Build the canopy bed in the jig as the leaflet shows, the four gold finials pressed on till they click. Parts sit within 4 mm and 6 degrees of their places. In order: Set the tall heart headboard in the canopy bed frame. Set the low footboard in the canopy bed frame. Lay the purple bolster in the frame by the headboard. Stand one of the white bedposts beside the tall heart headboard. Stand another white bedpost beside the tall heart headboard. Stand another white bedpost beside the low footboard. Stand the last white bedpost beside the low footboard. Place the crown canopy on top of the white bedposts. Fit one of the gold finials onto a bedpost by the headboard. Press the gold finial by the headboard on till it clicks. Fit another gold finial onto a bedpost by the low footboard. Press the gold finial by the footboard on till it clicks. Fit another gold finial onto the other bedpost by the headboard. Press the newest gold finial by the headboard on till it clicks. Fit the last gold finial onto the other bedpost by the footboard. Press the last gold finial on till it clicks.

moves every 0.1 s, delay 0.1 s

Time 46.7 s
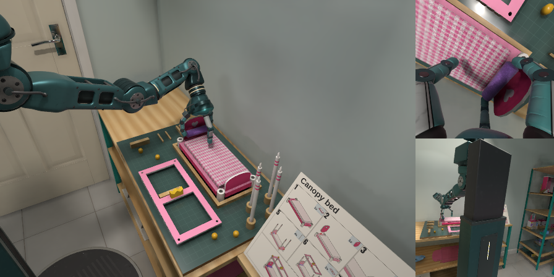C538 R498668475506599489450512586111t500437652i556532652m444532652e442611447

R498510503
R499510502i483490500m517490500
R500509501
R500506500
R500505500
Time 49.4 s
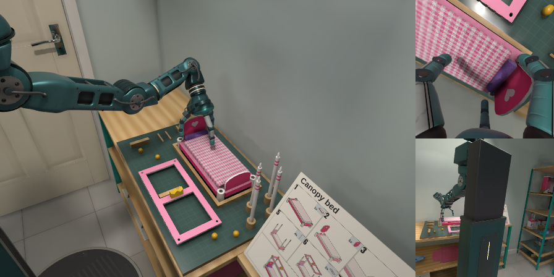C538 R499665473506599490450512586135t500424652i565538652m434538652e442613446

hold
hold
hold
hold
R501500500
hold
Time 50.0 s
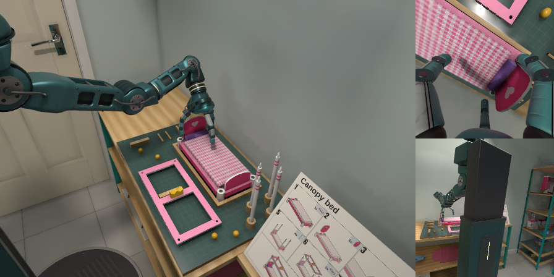C538 R499664473506599489450512586134t500424652i565538652m435538652e442612446

hold
hold
R500500499502500497500t500505500i495497500m506497500
R502498497504499495500t500511500i490494500m511494500
R510492487505494495500t500511500i489494500m511493500
R521485476504489496500t500509500i489494500m511494500
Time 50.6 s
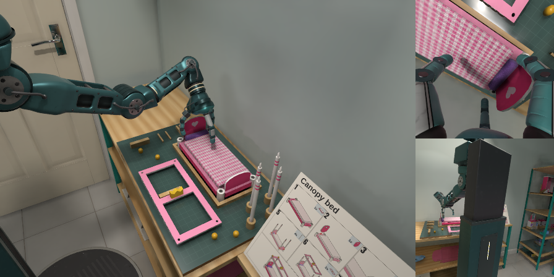C538 R499664473510599492450511586124t500429652i561535652m440535652e441616444

R529481468503487499500t500505500i489494500m511493500
R533479464501485501500t500504500i489494500m511493500
R534478463500484502500t500505500i489494500m511494500
R534477463500485503500t500508500i489494500m511494500
R533476464500485503500t500509500i490494500m511494500
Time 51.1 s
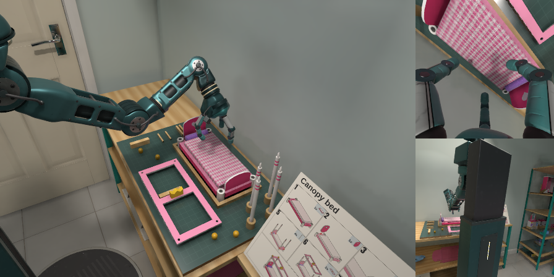C538 R517652454511599500427508568089t500440652i544525652m458524652e449621429

R533477464500484502500t500510500i490494500m510494500
R534477463500484502500t500509500i490494500m510494500
R534478463499485502500t500512500i490494500m510494500
R533478464499485502500t500512500i490494500m510494500
R532478465499485502500t500512500i491495500m505497500
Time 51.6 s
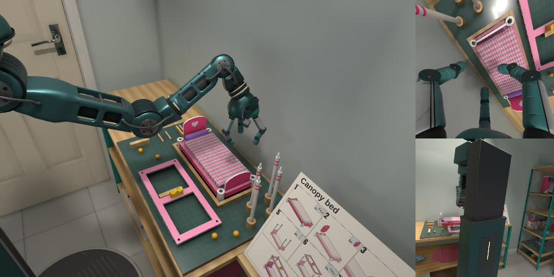C538 R533641436506600502412504547060t500454652i531518652m471517652e460613419

R530479467499486502500t500512500i496498500m504498500
R527481470499488501500t500512500i496498500m503498500
R524484474499489501500t500502499i497498499m503498499
R521487477500490501500t500508497i486492495m514492495
R518491480500491500500t500504500i499499500m501500500
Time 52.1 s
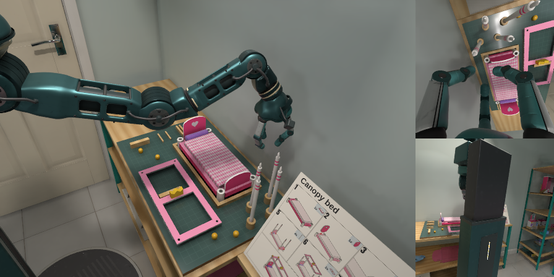C538 R549630418501600501403501522036t500471652i522513652m478513652e471596408

R516496484499492500500t500507499i494497498m505497498
R509504491499494500500t500513496i488493494m512493494
R503509497500496499500t500500501i504502502m496502502
R500508500i507504503
hold
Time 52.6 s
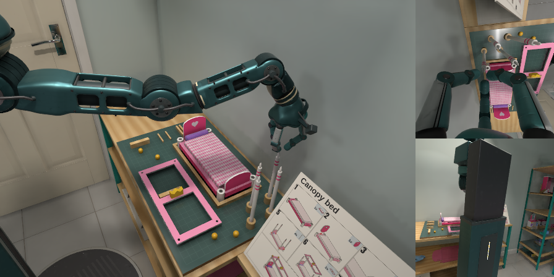C538 R556631411500600500400500509016t500480650i512507649m487507649e474589403

hold
hold
hold
hold
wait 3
R500510501500500501500
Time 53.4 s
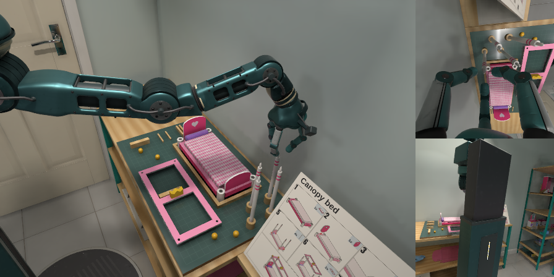C538 R556631411500600500400500509031t500476652i521512652m479512653e474589403

R500520501500499501500
R501528501
R501531500
R500525500
R500517500
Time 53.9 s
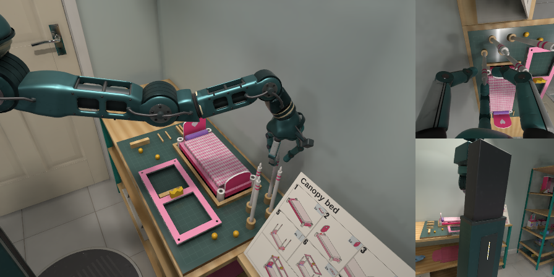C538 R556643411499600500400499508031t500476652i521512652m479512653e474593403

R500509500
hold
hold
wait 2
Rt500506500i495497500m505497500
Rt500511500i491495500m510494500
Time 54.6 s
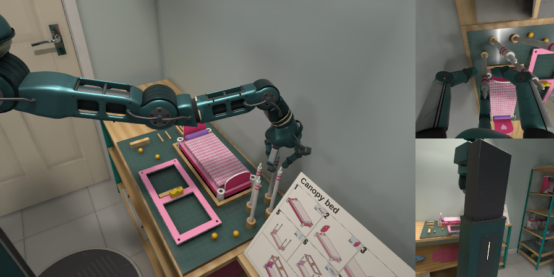C538 R556647411499600500400499508031t500476652i521512652m479512653e473593403

Rt500512500i490494500m511494500
Rt500503499i496498498m504498498
Rt500508497i490494495m510494495
Rt500501500i499499500m501499500
Rt500506498i493496497m507496497
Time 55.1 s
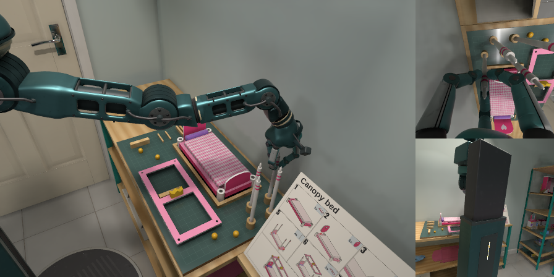C538 R556647411499600500400499508009t500487652i511506651m490506651e473593403

Rt500511495i487493493m513492493
Rt500515492i482490488m519489488
Ri483490489m517490489
Rt500513493
Ri484491490m516491490
R500495500
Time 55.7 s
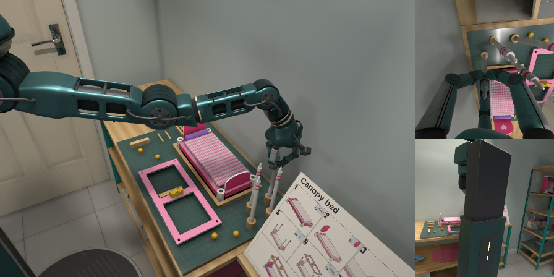C538 R556647411499600500400500508006t500488652i510506651m491505651e473593403

R500486500
R500474500500501500500
R499464500500502500500
R494463509500502500500
R486469523500502500500
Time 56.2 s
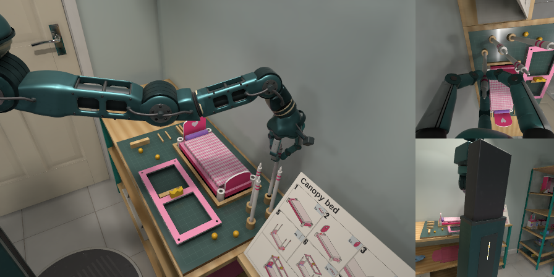C538 R556634412500600500400500510006t500488652i510506651m491505651e474590404

R478480535
R474491542
R472499544
R472502544
R473502544
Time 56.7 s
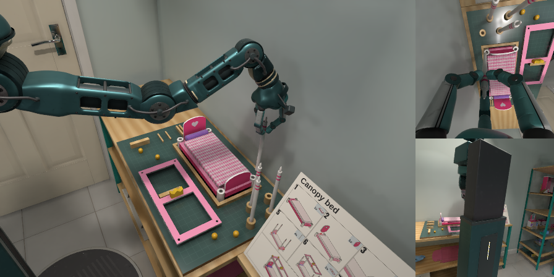C538 R543627432500600500401500511006t500488652i510506651m491505651e468599417

R473502545500499501500
R473502545
R473501544
R472501544
R472502544500499500500
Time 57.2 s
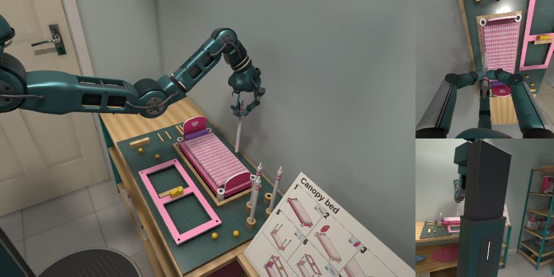C538 R529627454500600500401500510006t500488652i510506651m491505651e462602429

R473502543
R474501543
R476501540
R478501537
R480501533
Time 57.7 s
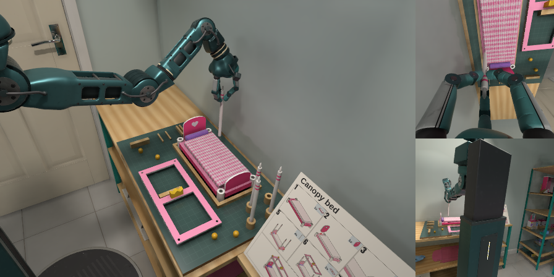C538 R514629480500600500400500510006t500488652i510506651m491505651e451600444

R482502529501499500500
R485504524
R488505519
R492507512
R497510506
